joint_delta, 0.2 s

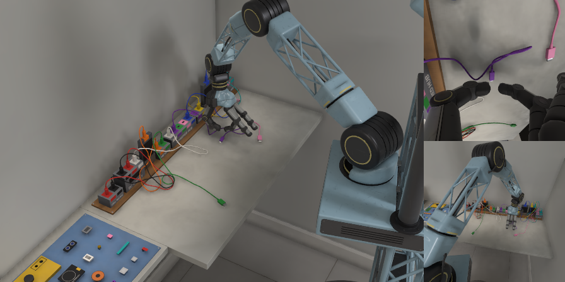R joints 32 56 -10 87 18 52 135, 613 -410 869, -11 22 -97, -99 10 14, 14, tips 0 -20 158, 30 124 157, 0 17 160, -30 123 159. Torso joints 590. Base. Camera 122 1434 2290, 22 -76 -61, -96 -27 -2

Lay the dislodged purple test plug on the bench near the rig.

R509505504500505486488499t500500500i500500500m500500499r500502498 B500500500
